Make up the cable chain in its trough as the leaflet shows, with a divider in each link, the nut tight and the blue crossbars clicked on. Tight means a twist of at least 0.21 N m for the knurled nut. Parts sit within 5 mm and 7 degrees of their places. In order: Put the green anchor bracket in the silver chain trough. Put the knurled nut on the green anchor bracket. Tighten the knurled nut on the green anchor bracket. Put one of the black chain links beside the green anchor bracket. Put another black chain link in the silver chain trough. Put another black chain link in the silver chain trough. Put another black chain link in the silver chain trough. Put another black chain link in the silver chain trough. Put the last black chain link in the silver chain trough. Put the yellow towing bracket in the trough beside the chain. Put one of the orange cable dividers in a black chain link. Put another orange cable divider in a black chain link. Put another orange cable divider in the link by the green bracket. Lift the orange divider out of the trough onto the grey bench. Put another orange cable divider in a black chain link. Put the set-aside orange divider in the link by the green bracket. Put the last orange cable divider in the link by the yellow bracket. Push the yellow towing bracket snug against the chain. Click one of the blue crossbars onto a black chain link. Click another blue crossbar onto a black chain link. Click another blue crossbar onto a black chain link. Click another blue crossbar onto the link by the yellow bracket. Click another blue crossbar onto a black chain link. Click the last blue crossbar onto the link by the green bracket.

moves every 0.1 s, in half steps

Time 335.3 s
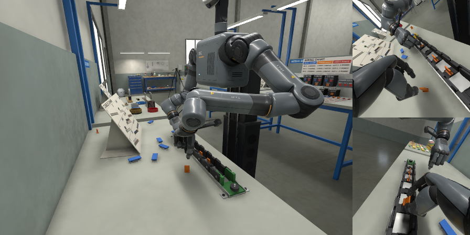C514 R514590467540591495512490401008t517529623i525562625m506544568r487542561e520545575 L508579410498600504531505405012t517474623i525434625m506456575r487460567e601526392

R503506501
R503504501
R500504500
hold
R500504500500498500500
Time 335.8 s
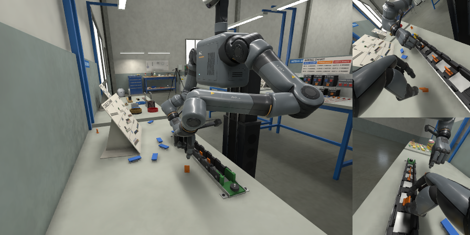C514 R514591467540591495512490401008t517529623i525562625m506544568r487542561e520545575 L508579410498600504531505405012t517474623i525434625m506456575r487460567e601526392

R500504500
hold
R500500500
hold
hold
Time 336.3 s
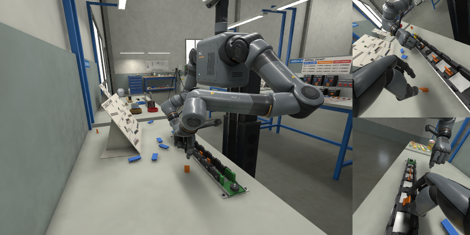C514 R514591467541591496513490401008t517529623i525562625m506544568r487542561e520545575 L508579410498600504531505405012t517474623i525434625m506456575r487460567e601526392

hold
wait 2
R498500501
R493500504498500501500
R492500506496502505500
R497500507494504516500
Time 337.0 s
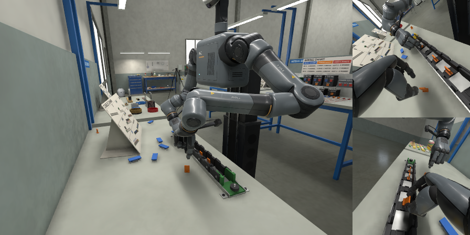C514 R513591468539592494512488401008t517529623i525562625m506544568r487542561e520544576 L508579410498600504531505405012t517474623i525434625m506456575r487460567e601526392

R504498509490506528500
R508498512486508533500
R511498512486508536500
R510498510488508535500
R510500510488508532500
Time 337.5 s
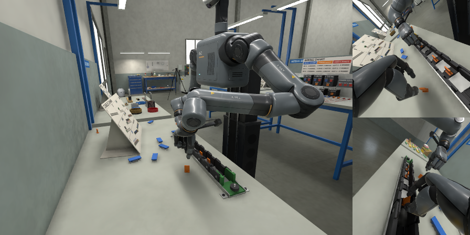C514 R514591470509598481511480402008t517529623i525562625m506544568r487542561e534542584 L508579410498600504531505405012t517474623i525434625m506456575r487460567e600526392

R507502510490506531500
R508502509495504525500
R507502503508502519500
R507504496520502515500
R505506489525502512500
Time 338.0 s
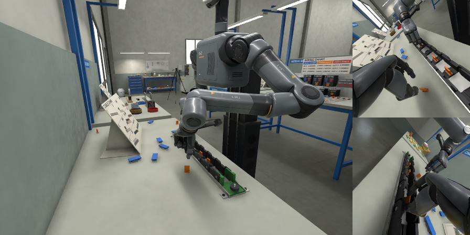C514 R516592471487598483512485402008t517529623i525563625m506544568r487542561e547541584 L508579410498600504531505405012t517474623i525434625m506456575r487460567e600526392

R503504491523500509500
R502502496513500505500
hold
R501502502
hold
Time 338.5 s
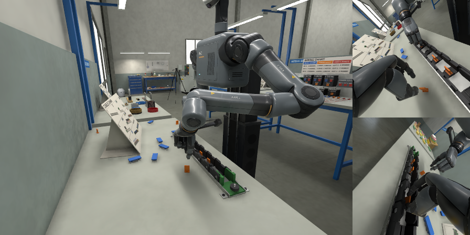C514 R516592470483598493512496401008t517529623i525563625m506544568r487542561e549544578 L508579410498600504531505405012t517474623i525434625m506456575r487460567e601526392

Rt500502499i500497499
Rt500501500i500499500
Rt500499500i500501500
Rt500498500i500501500
Rt500497500i500502500
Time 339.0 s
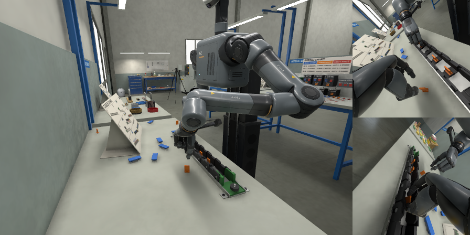C514 R516592470483598494512496401009t517529623i525564625m506544568r487542561e549544578 L508579410498600504531505405012t517474623i525434625m506456575r487460567e601526392

Rt500497500i500502500
Rt500495500i500506500m500500502r500500501
Rm500500504r500499503
Rm500500505r500499504
Ri500501500r500499504
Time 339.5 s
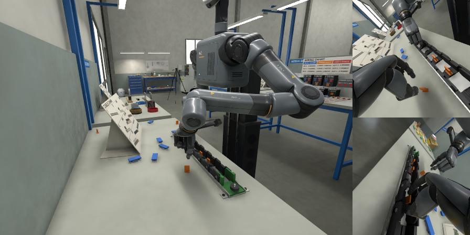C514 R516592470483598494512496401018t516523623i526570625m506544572r487541564e549544578 L508579410498600504531505405012t517474623i525434625m506456575r487460567e600526392

Rm500500503
hold
hold
R500498500t500496501i500503500
Rt500495501i500505500
R500498500
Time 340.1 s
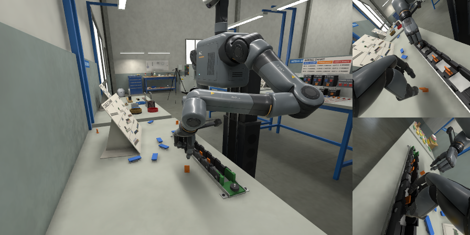C514 R516592470483598494512496401024t516519624i526574625m506544575r487540566e549544578 L508579410498600504531505405012t517474623i525434625m506456575r487460567e601526392

R500494500
R500480500
R497466499502500496500
R497456495508500480500
R495454489514500467500e461528454
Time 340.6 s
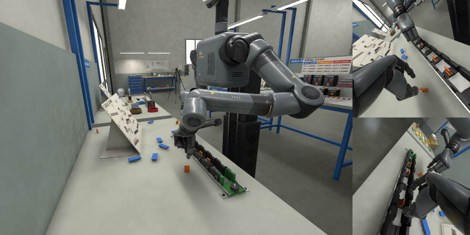C514 R516585470489599496512498401025t516518624i526575625m506544575r487540566e546545576 L508579410498600504531505405012t517474623i525434625m506456575r487460567e600526392

R496472491513498472500e471522457
R498492494507498486500
R501500497
hold
hold
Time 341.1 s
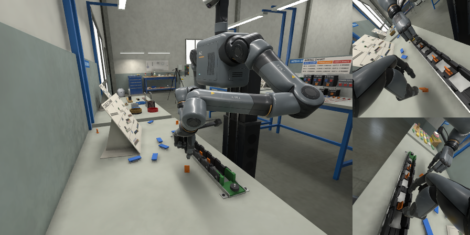C514 R516582468501600502513502401025t516518624i526575625m506544575r487540566e542548570 L508579410498600504531505405012t517474623i525434625m506456575r487460567e601526392

hold
hold
hold
R497500499498500501500
R486500500497502507500
